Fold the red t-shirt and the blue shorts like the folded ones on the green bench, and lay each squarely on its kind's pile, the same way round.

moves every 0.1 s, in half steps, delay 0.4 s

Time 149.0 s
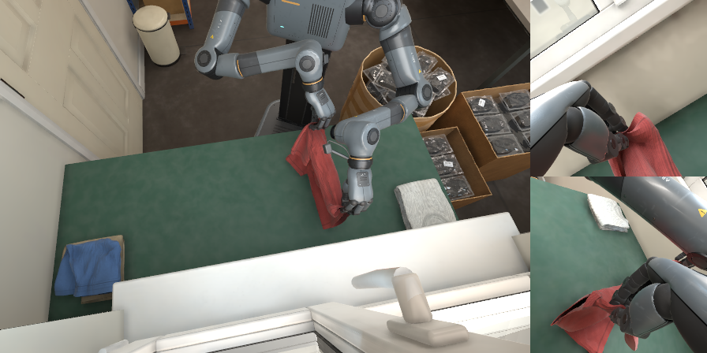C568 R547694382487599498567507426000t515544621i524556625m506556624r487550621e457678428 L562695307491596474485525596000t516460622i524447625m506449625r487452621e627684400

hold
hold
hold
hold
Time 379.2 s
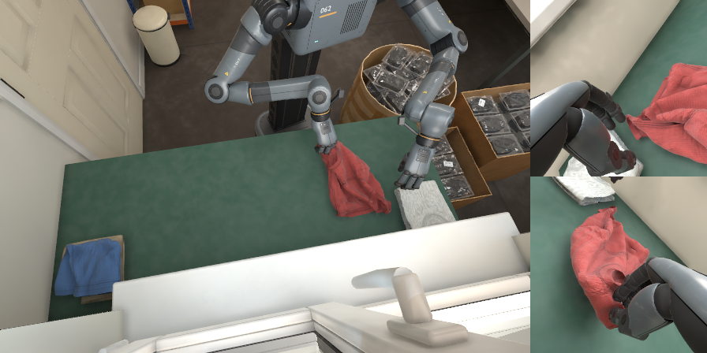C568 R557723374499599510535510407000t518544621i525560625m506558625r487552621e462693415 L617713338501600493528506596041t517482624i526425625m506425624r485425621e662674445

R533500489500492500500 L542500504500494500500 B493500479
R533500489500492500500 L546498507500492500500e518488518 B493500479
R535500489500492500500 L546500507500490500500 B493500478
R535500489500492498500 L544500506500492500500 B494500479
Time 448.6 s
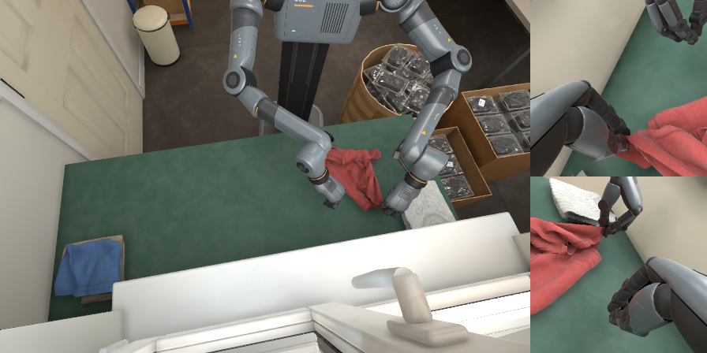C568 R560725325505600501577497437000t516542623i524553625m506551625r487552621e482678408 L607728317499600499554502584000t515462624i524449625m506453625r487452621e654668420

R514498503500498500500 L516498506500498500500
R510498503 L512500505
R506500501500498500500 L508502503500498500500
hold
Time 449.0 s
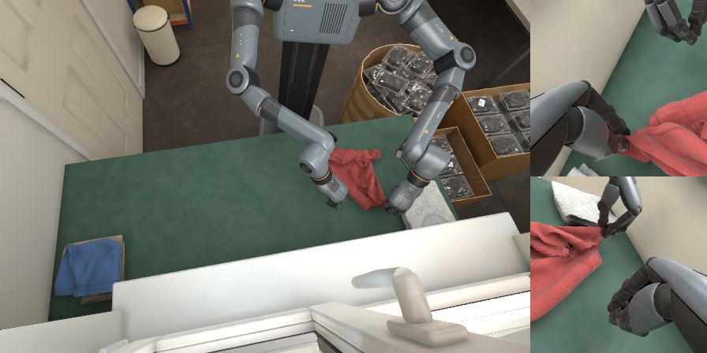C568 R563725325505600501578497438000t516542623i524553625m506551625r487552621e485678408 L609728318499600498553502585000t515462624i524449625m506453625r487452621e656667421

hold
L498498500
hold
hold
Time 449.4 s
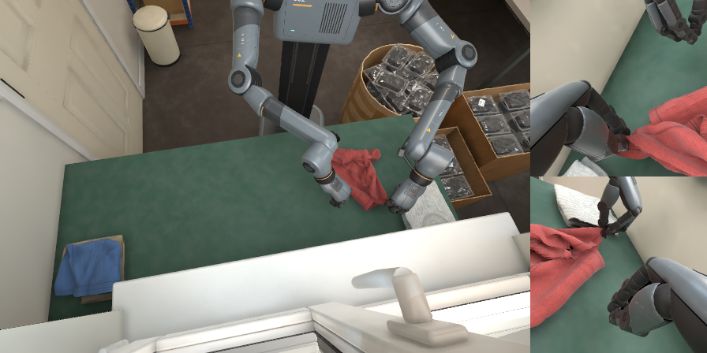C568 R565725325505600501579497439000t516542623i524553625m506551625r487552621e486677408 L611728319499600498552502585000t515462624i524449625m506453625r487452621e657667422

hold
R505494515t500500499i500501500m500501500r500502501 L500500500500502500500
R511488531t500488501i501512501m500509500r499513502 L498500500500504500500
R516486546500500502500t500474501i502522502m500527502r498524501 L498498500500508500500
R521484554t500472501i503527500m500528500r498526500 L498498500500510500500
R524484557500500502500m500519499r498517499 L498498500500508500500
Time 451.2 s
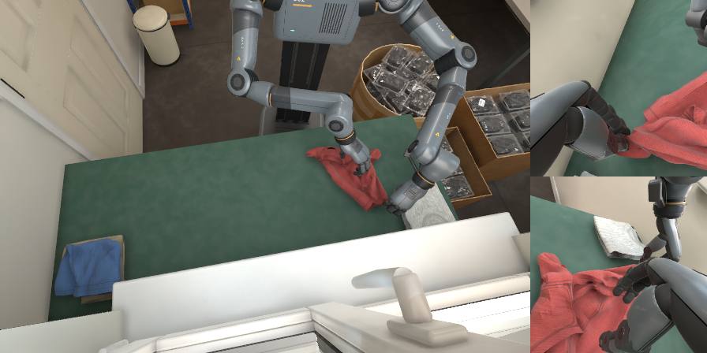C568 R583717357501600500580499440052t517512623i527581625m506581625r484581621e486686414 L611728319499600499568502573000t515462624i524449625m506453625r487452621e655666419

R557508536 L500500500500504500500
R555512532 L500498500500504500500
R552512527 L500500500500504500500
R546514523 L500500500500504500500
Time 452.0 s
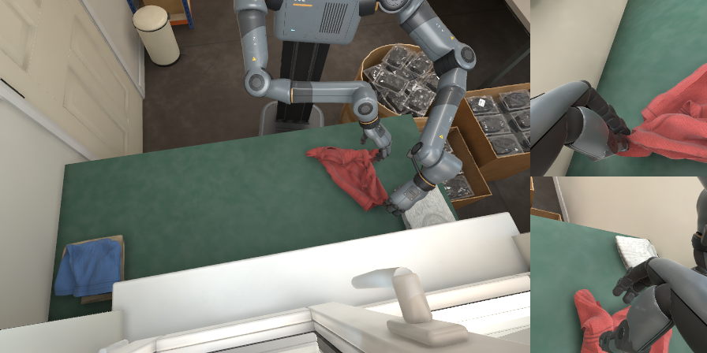C568 R605721372500600500579500439052t517512623i527581625m506581625r484581621e501685413 L611728319499600499573502568000t515462624i524449625m506453625r487452621e654666418

R508532503e501484488
R504518500e499490494
Re498496498
hold
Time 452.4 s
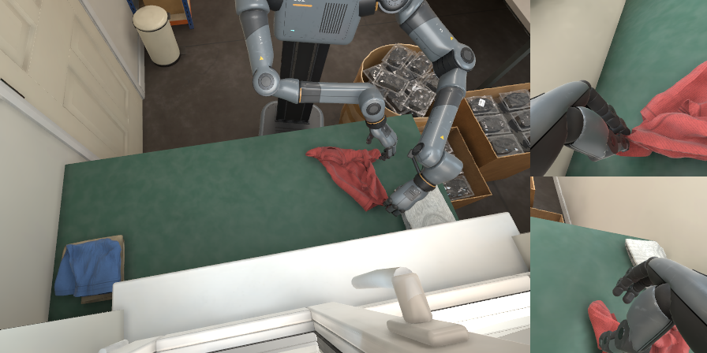C568 R612728375500600501579501438052t517512623i527581625m506581625r484581621e505682412 L611728319499600499574502567000t515462624i524449625m506453625r487452621e654666418

hold
R500504500498504500500
R502512500498510500500e504496498
R504518500500514500500e508494499
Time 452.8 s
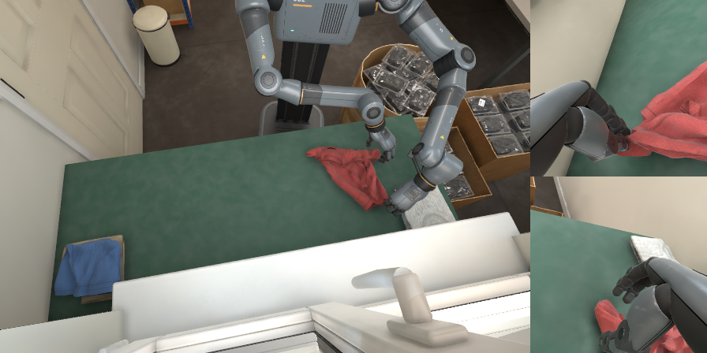C568 R612731375500600500579500438052t517512623i527581625m506581625r484581621e505681411 L611728319499600499574502567000t515462624i524449625m506453625r487452621e654666418

R506520499500514500500e512496501
R506518501500512500500e512496501
R504512500498510500500e508496499
Re502496498
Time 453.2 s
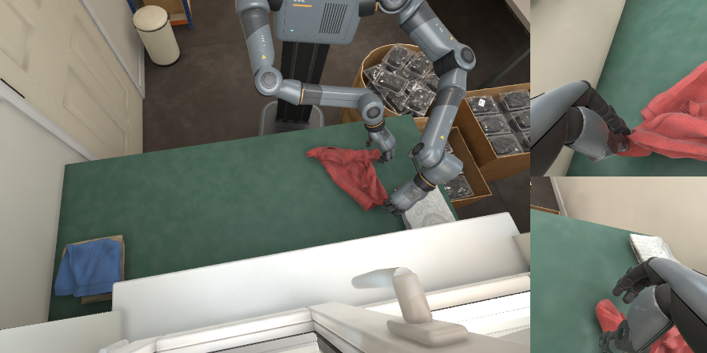C568 R613733375500600500576500435052t517512623i527581625m506581625r484581621e506680411 L611728319499600499574502567000t515462624i524449625m506453625r487452621e654666418

hold
hold
hold
R500504500
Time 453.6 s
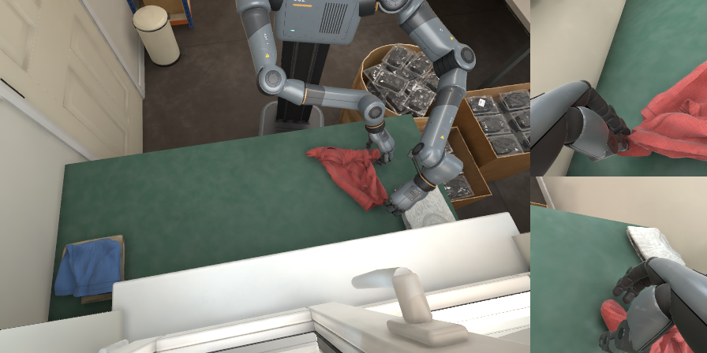C568 R614737375500600499570500428052t517512623i527581625m506581625r484581621e508680411 L611728319499600499574502567000t515462624i524449625m506453625r487452621e654666418

R500510500
R500512500
R500512500
R500512500
hold
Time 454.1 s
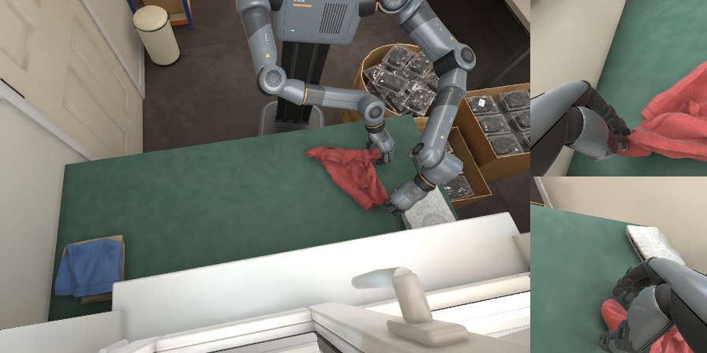C568 R614737375500600499570500428052t517512623i527581625m506581625r484581621e508680411 L611728319499600499574502567000t515462624i524449625m506453625r487452621e654666418

hold
R498508500
R498506502
hold
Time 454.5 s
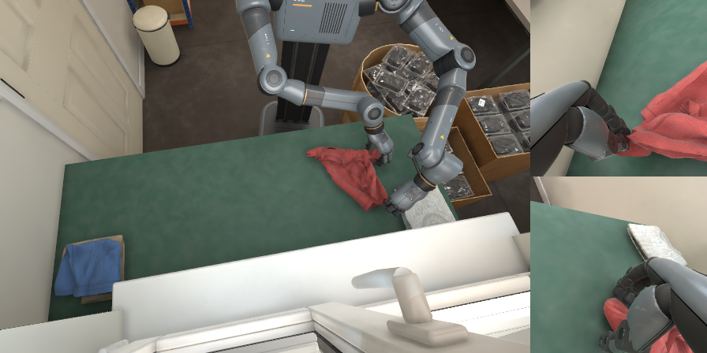C568 R614739375501600499570499428052t517512623i527581624m506581624r484581621e508680412 L610727319499600499574502567000t515462624i524449625m506453625r487452621e654666418

Rt500500501
hold
L500500500
hold
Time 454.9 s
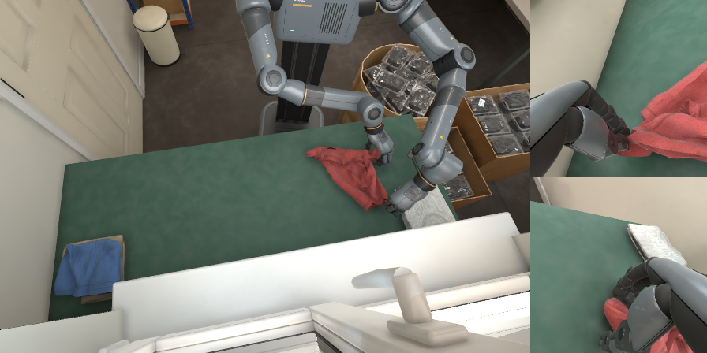C568 R614739375501600499570499428052t517513623i527581624m506581624r484581621e508681412 L611728319499600499574502567000t515462624i524449625m506453625r487452621e654666418

Rt501499500i500500501
Rt501505500i500495500m500495500r500495500
hold
R498506500m500495500r500495500
Ri500495500m500495500r500495500
Ri500495500m500495500r500495500
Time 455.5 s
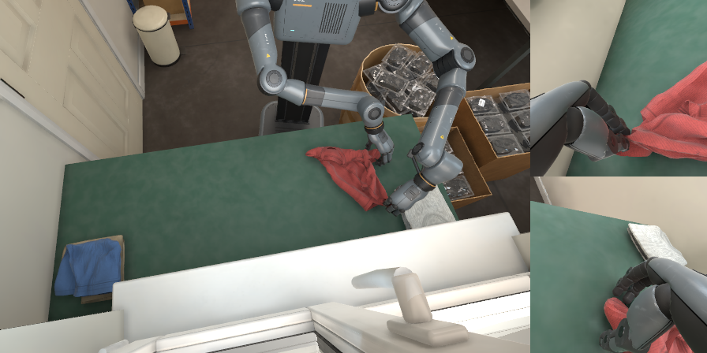C568 R614738375500600499570499428051t517513624i527581625m506580625r484580621e508680412 L610728319499600499574502567000t515462624i524449625m506453625r487452621e654666418

Rt500500499m500495500r500495500
Ri500495500m500495500r500495500
Ri499494500m500495500r500495500
R498508500m500495500r500495500
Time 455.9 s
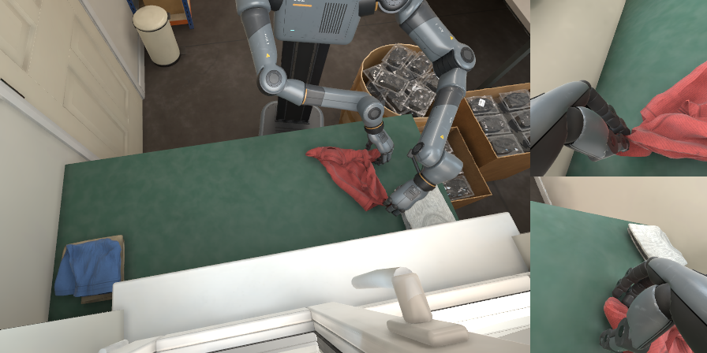C568 R614738375500600499570499429044t517515624i526578625m506573624r485573621e508680412 L611728319499600499574502567000t515462624i524449625m506453625r487452621e654666418

Ri499494499m500495500r500495500
Ri499493499m500495500r500495500
R496506502m500495500r500495500
R496506502i499494500m500495500r500495500
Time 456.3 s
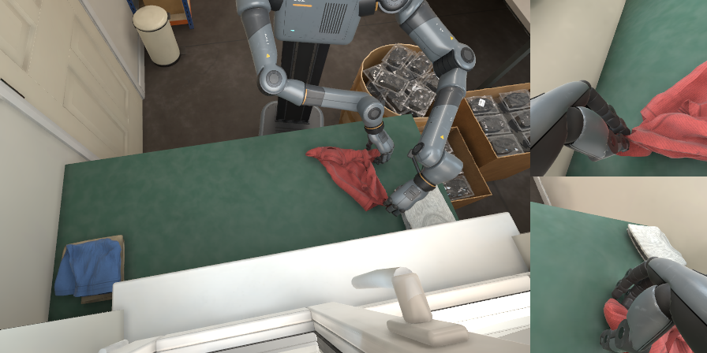C568 R614738375501600499570499429041t517514623i526576625m506567625r486567621e508681412 L611728319499600499574502567000t515462624i524449625m506453625r487452621e654666418

Rm500495500r500494500
R496508502i499494500m500495500r500494500
Ri499493500m500495500r501494500
Ri499492499m500495500r501494500
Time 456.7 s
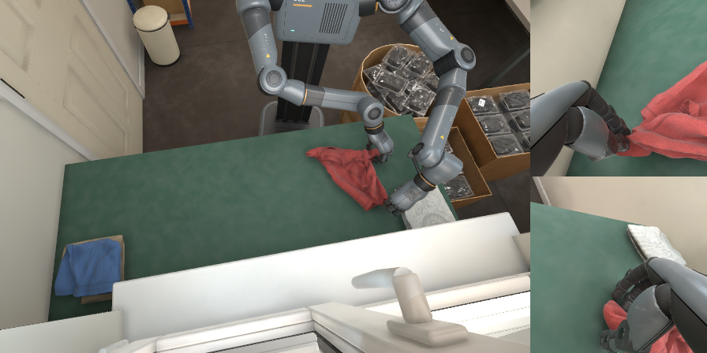C568 R614739375501600499570499428037t517514623i526574625m506561625r486561621e508681412 L611728319499600499574502567000t515462624i524449625m506453625r487452621e654666418

Ri499491499m500495500r501494500
R496508502i499490499m500495500r501494500
Rm500494500
R496508502i499490499m500495500
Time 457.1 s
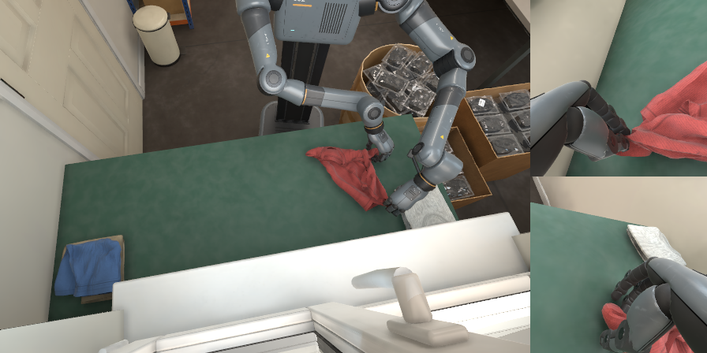C568 R614738375501600499570498428034t517514623i526574626m506555625r487554621e508681412 L611728319499600499574502567000t515462624i524449625m506453625r487452621e654666418

Ri499490499
Ri499489499
R496508502i499489498
R496508502i499488498
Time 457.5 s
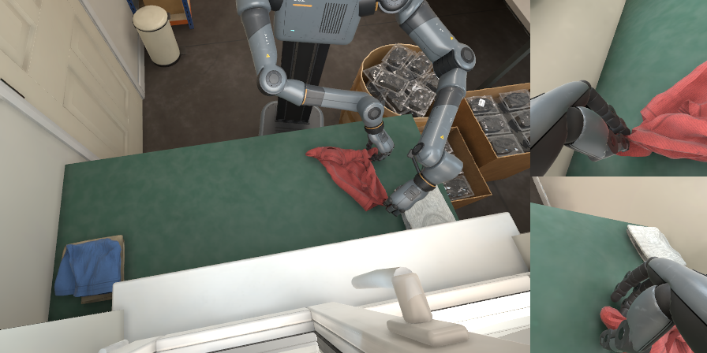C568 R614738375501600499570498428029t517514623i526570626m506549625r487548622e508681412 L611728319499600499574502567000t515462624i524449625m506453625r487452621e654666418

Ri499489498
hold
Ri499491499
Ri499492499
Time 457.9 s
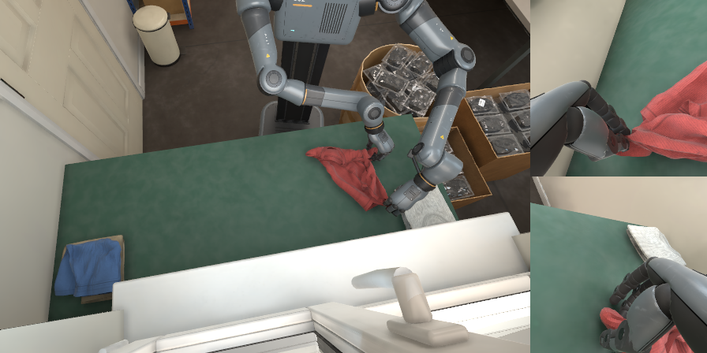C568 R614738375501600499570498428025t517514623i525564626m506547625r487548621e508681412 L611728319499600499574502567000t515462624i524449625m506453625r487452621e654666418

Ri499491499
Ri499490498
Ri499490498
R496506502t501520498i499488496m500496498
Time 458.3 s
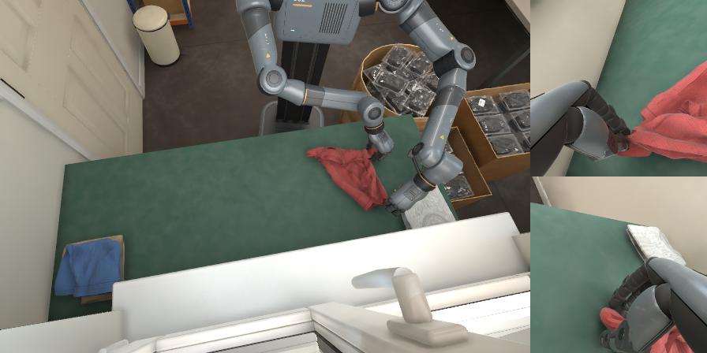C568 R614738374501600499570499428023t517514623i525559626m506547625r487548621e508680412 L611728319499600499574502567000t515462624i524449625m506453625r487452621e654666418

Rt503534493i499482492m500492496
Rt504542486i498479489m500490494
R500504500t504534487i499483492
R500504498
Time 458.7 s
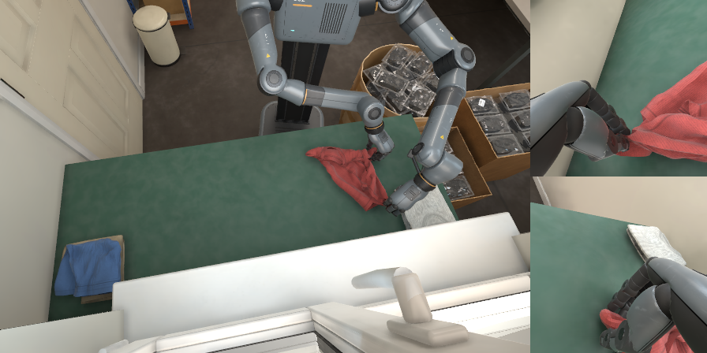C568 R614739375501600499570499428015t517518623i524551625m506547625r487548621e508681412 L611728319499600499574502567000t515462624i524449625m506453625r487452621e654666418

Rt505533486i499482490
R498506498t505534485
hold
hold
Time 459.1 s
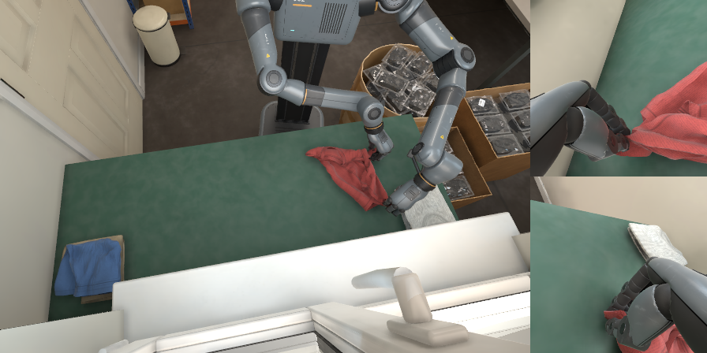C568 R614739375500600499570500428000t516530622i523545623m506545624r487548621e508681412 L610728319499600499574502567000t515462624i524449625m506453625r487452621e654666418

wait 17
R496496502e491488489 L500494498
R490484503500498500500e484474478 L498488498498500498500
R485468507502496500500t505533486e476474478 L494482495
R481458510502494500500e472480483 L492478497496502498500
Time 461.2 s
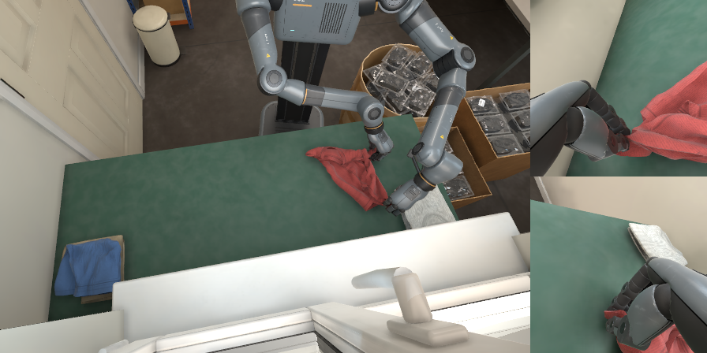C568 R614739375500600499570500428000t516531622i523546623m506546624r487548621e508681412 L610728319499600499574502567000t515462624i524449625m506453625r487452621e654666418

R479454510500494500500m500490494e469484485 L490474497
R479454508500494500500e471482485 L492474495496500498500
R479456506502496500500 L492476495
R479456506502496500500 L490474495496500500500
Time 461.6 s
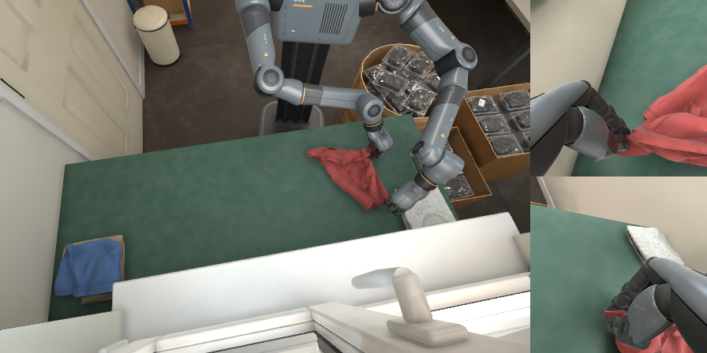C568 R611733376500600500572500430000t516531622i523546623m506546624r487548621e503676407 L610724318500600497575502567000t515462624i524449625m506453625r487452621e655665418

R475458506 L486474497496500500500
R476458504500496500500 L486474497496500500500
R474458503 L484474496496500500500
R473458505502496500500 L484474496496500500500
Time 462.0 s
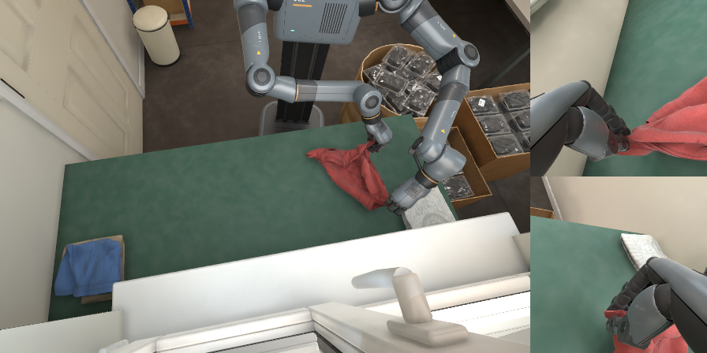C568 R606723378500600500574500433000t516531622i523546623m506546624r487548621e497672405 L608719317501600495575503567000t515462624i524449625m506453625r487452621e655663418

R473458505e474492497 L482474496496500500500
R474458503500498502500e476496500 L482472496496500500500
R472460503500498502500e474490497 L480472498496500500500
R470460503500496500500 L480472498496500500500
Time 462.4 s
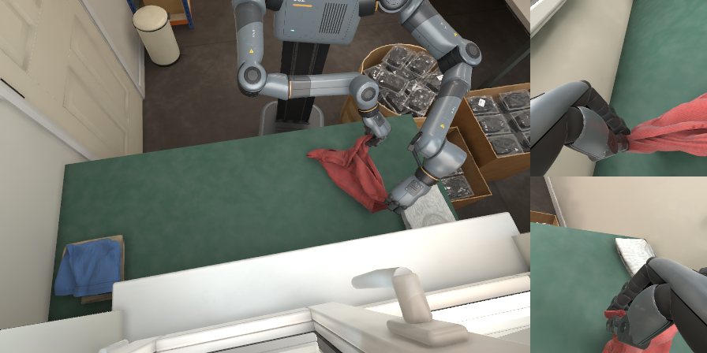C568 R600714379501600500576500435000t516531622i523546623m506546624r487548621e490669403 L605713316501600492575505567000t515462624i524449625m506453625r487452621e655662417

R470458499 L480474496496500498500
R470460499502498500500 L480474496496500498500
R472462499502498500500 L478472496496500500500
R472460499500498502500 L478472496494500501500
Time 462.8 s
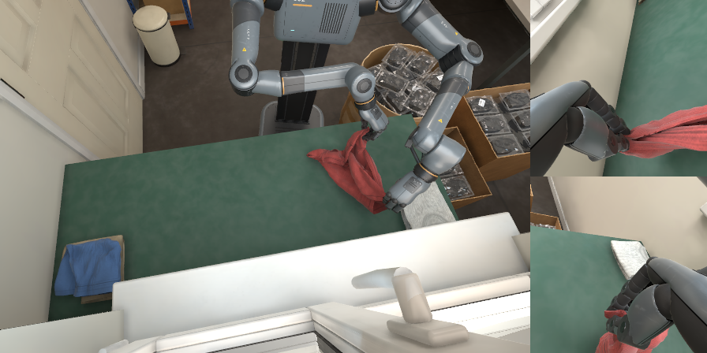C568 R594704379501600500578499437000t516531622i523546623m506547624r487548621e484667402 L600707315502599489574506567000t515462624i524449625m506453625r487452621e655660416

R470462499500498502500 L476472496494498499500
R470460499500498500500 L476470496494498499500
R468462499498498500500 L474472495494500499500
R468462499498498500500 L472472495496500500500
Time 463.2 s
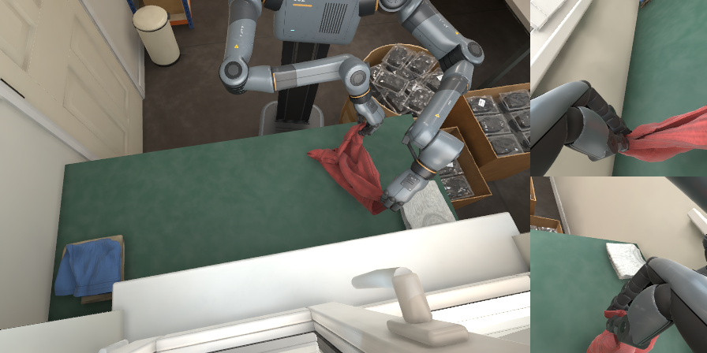C568 R588696379500600500579500438000t516531622i523546623m506547624r487548622e479664402 L596701314503599485574508566000t515462624i524449625m506453625r487452621e654659415

R468460499500498500500 L472472495496498500500
R468462499500498502500 L472470495494498499500
R468464499500498502500r500499499 L470472495494498499500
R466462497498498500500 L468472495494498499500
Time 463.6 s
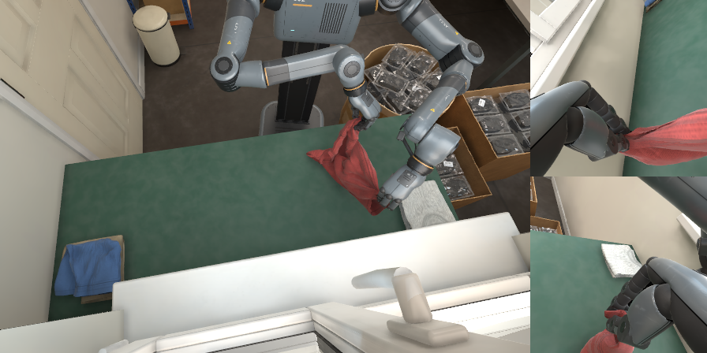C568 R581687379501600498580499440000t516531622i523546623m506547624r487548622e472661402 L590695313503598482574510567000t515462624i524449625m506453625r487452621e653658413

R466462497498498500500 L468470495494500499500
R468466497500498500500e471478505 L470472495496500500500
R474474497500498500500 L474478495496500500500e489492487
R482480498 L482486496e493488489
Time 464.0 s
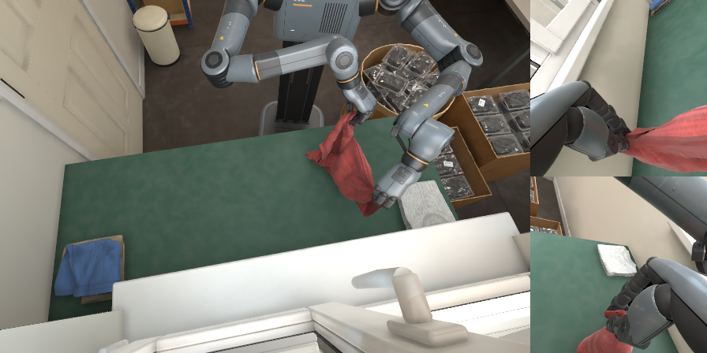C568 R573679378500600497581498441000t516531622i523546623m506547624r487548621e466657403 L584688312504597478573513568000t515462624i524449625m506453625r487452621e650658410

R492490501 L492492499498500500500e497492494
Le500500500
hold
hold
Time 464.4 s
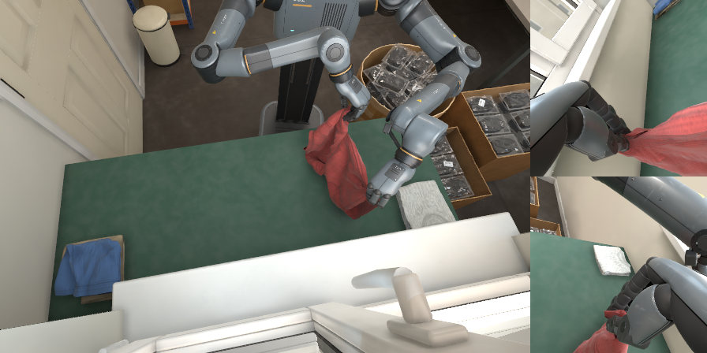C568 R568673377501600497582498442000t516531622i523546623m506547624r487548621e461654404 L578683311504597475573514567000t515462624i524449625m506453625r487452621e648656407

hold
hold
hold
hold
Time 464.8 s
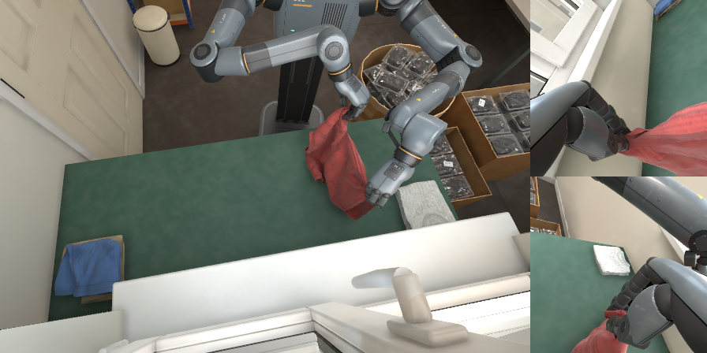C568 R567672377501600497582498442000t516531622i523546623m506547624r487548621e461653404 L578683311504597475573514567000t515462624i524449625m506453625r487452621e648656407

hold
hold
hold
hold
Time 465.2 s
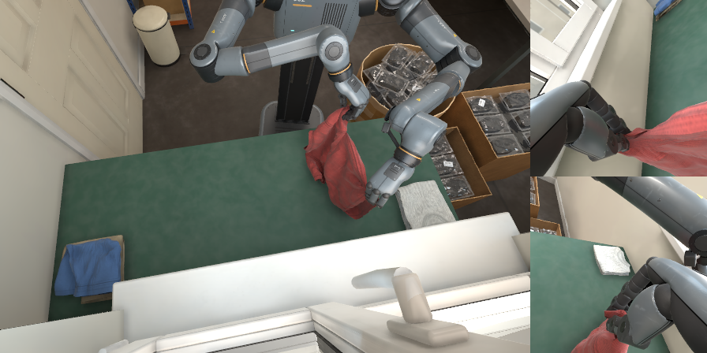C568 R567672377501600497582498442000t516532622i523546623m506547624r487548621e461653404 L578683311504597475573514567000t515462624i524449625m506453625r487452621e648656407

hold
hold
hold
hold
hold
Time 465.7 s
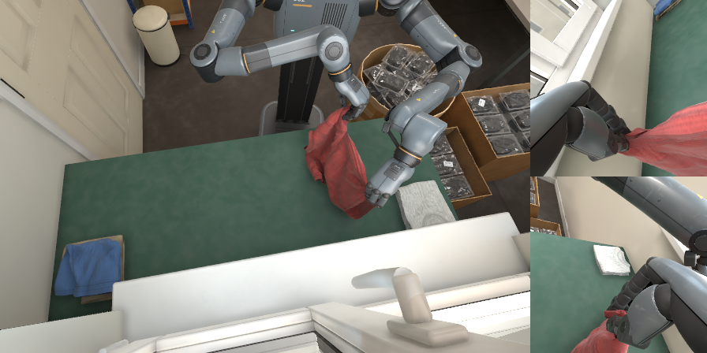C568 R567673377501600497582498442000t516532622i523546623m506547624r487548621e461653404 L578683311504597475573514567000t515462624i524449625m506453625r487452621e648656407

hold
R492490499 L494490499498498500500
R484478496498500500500 L486480499
R478470496 L478472498496500500500
R474464495496500500500 L474468497494498499500
R472462495496498500500 L472466497494498499500
R471460493496498500500 L470466499494498499500
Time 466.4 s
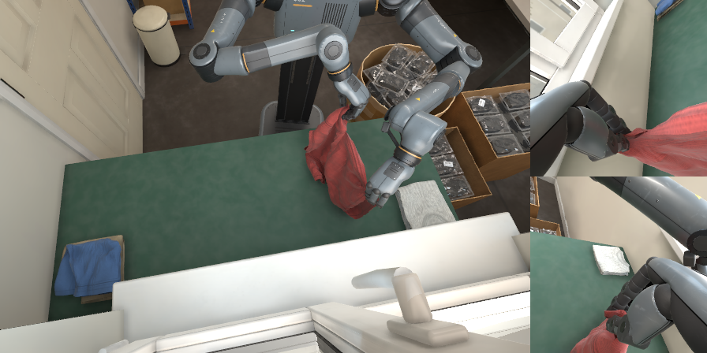C568 R566670377501600496582497442000t516532622i523546623m506547624r487548621e460653405 L577681310505597474572515568000t515462624i524449625m506453625r487452621e648655407

R471462493 L470466497494498499500
R470462495498500500500 L470468497494498499500
R470464495496500500500 L468466497494498499500
R469464493496500500500 L470466497496498500500
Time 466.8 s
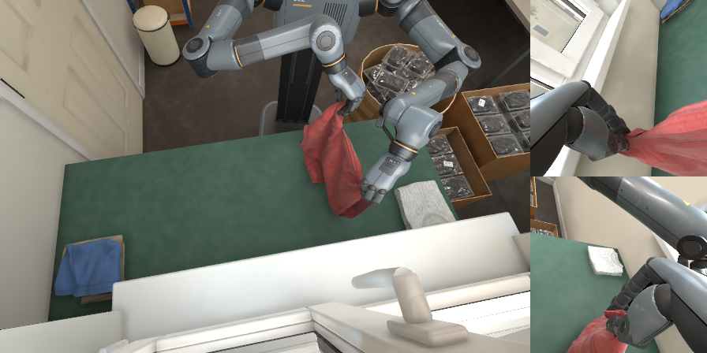C568 R560662375501600494582495443000t516532622i523546623m506547624r487548621e456649406 L571674310505595470571517568000t515462624i524449625m506453625r487452621e645654404

R469464493496498500500 L470468497494500499500
R469464493 L468470497494500499500
R467464493496498500500 L468470497494498499500
R467464493 L466468497494498499500
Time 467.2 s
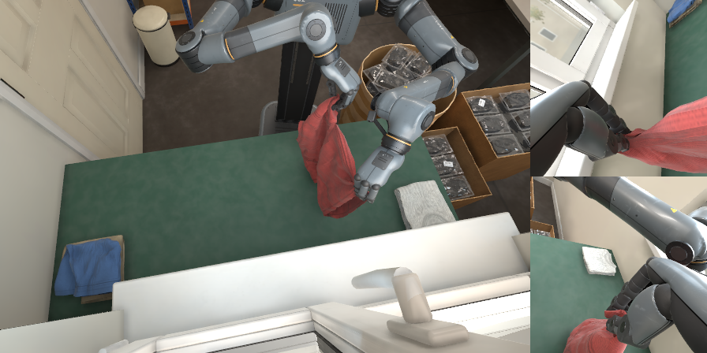C568 R553654374502600491582493444000t516532622i523546623m506547624r487548621e451646409 L564666309506594467570519568000t515462624i524449625m506453625r487452621e640652400

R467466493496500502500 L466470497494498501500
R467468493496498502500 L466468497494498501500
R466468495496498500500 L466470497496498500500
R464468494496498500500 L466470497494498499500
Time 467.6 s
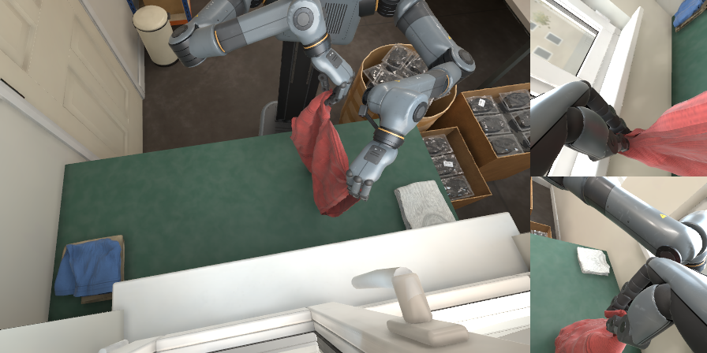C568 R546647372503599488583491445000t516532622i523546623m506547624r487548621e447644411 L557660308507593463570522568000t515462624i524449625m506453625r487452621e635650397

R465468492496498500500 L464472496494498499500
R467470493 L466474497496498500500
R473478493498500500500 L474478497496500500500
R480484496 L482486496496500500500
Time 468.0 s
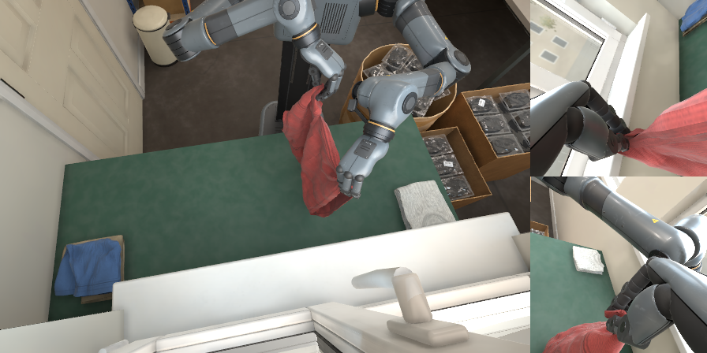C568 R538639370503599485584490447000t516532622i523546623m506547624r487548621e443642414 L549653307507591459569525568000t515462624i524449625m506453625r487452621e629648393

L490492499
hold
L502500500
hold
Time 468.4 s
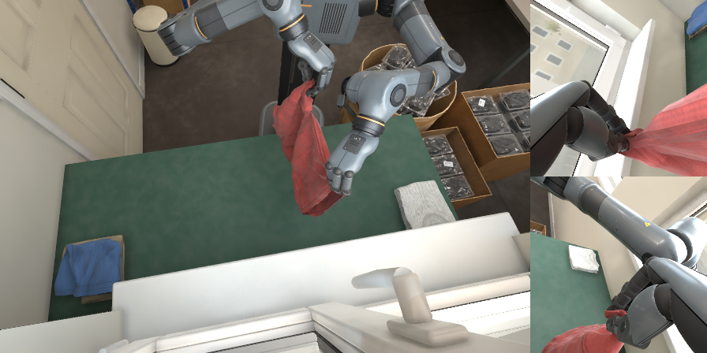C568 R532634369503599483584488447000t516532622i523546624m506547624r487548621e441640417 L543648306508590457568526568000t515462624i524449625m506453625r487452621e624645391

hold
hold
R500498500498498500500
hold
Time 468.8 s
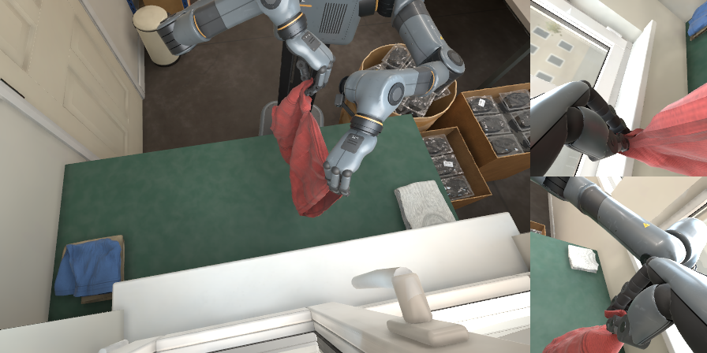C568 R532634369503599483584488447000t516532622i523546623m506547624r487548621e441640417 L543648306508590457568527568000t515462624i524449625m506453625r487452621e624645391

R500500502500500500500
hold
hold
hold
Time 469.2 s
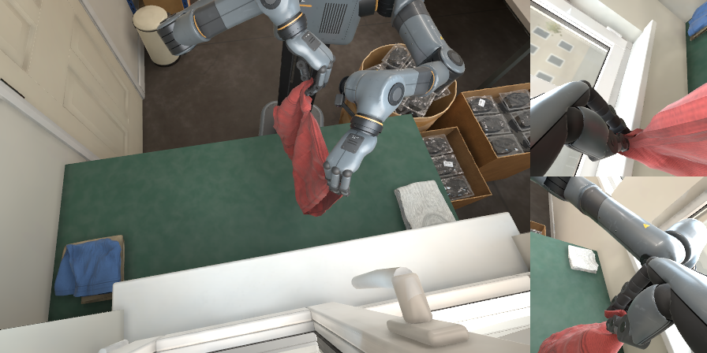C568 R532634369503598482585488448000t516532622i523546624m506547624r487548621e441640417 L543648306508590457568527568000t515462624i524449625m506453625r487452621e624645391

hold
hold
hold
hold
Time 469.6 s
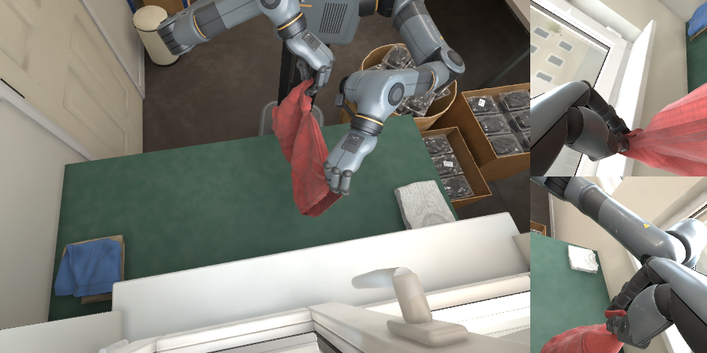C568 R532634369503598483585488448000t516532622i523546623m506547624r487548621e441640417 L543648306508590457568527568000t515462624i524449625m506453625r487452621e624645391

hold
hold
hold
hold
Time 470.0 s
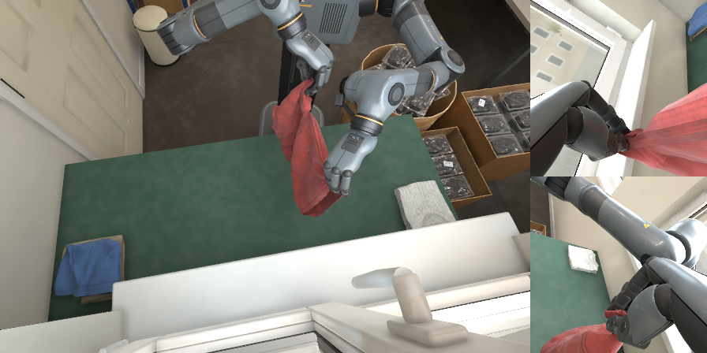C568 R532634369503598483585488448000t516532622i523546623m506547624r487548621e441640417 L543648306508590457568527568000t515462624i524449625m506453625r487452621e624645391

hold
hold
hold
hold
hold
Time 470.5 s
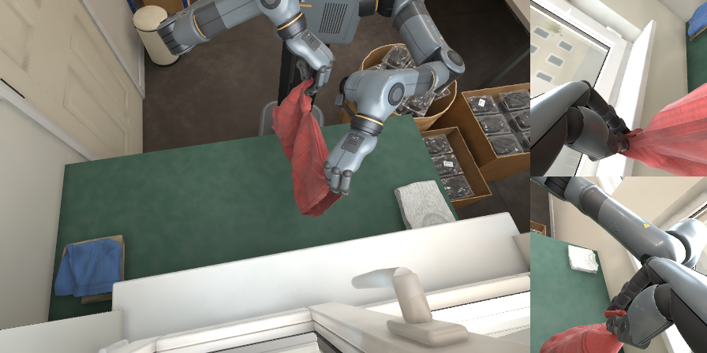C568 R532634369503598483585488448000t516532622i523546623m506547624r487548621e441640417 L543648306508590457568527568000t515462624i524449625m506453625r487452621e624645391

R500512500502504500500 L500512500
R500526498504510500500 L502528498502500500500
R504538498504514498500 L504542496504502500500
R506544499506518499500 L506548497504502500500
R508546501506520501500 L510548497504502500500
R512544501506520499500 L512548497504502500500e515512508
